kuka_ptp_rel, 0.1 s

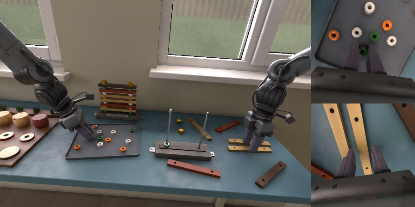R joints 62 46 -119 99 -42 -26 44, 314 -264 32, 0 0 -100, -100 -5 0, 36. L joints 44 68 -108 91 -12 3 -141, 312 361 22, 18 -40 -90, -91 -42 0, 19. Torso joints 555. Base. Camera -188 110 429, 89 0 -45, 4 -100 6

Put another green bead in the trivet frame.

R: PTP_REL {A1 -0.03, A2 -0.06, A3 0.01, A4 -0.03, A5 0.01, A6 -0.01, A7 0.03}
L: PTP_REL {A1 0.80, A2 1.52, A3 0.26, A4 2.57, A5 -1.02, A6 -1.05, A7 0.08}
L: GRIP(0.0)
